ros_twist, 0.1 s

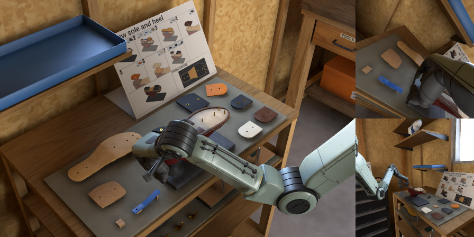R 617 253 906, -3 -16 -99, 98 -21 0, 11, tips 22 34 129, 23 77 131, 8 52 90, -14 48 80. Camera 98 874 1808, 43 -62 -66, -82 -58 1

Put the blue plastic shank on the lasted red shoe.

twist: {linear: {x: -0.013, y: 0.089, z: -0.117}, angular: {x: -0.18, y: 0.05, z: -0.02}}
gripper: {position: 0.011}
thumb: {thumb_x: 0.000, thumb_y: -0.035, thumb_z: -0.008}
index: {index_x: 0.000, index_y: 0.000, index_z: 0.000}
middle: {middle_x: 0.000, middle_y: 0.000, middle_z: 0.000}
ring: {ring_x: 0.000, ring_y: 0.000, ring_z: 0.000}
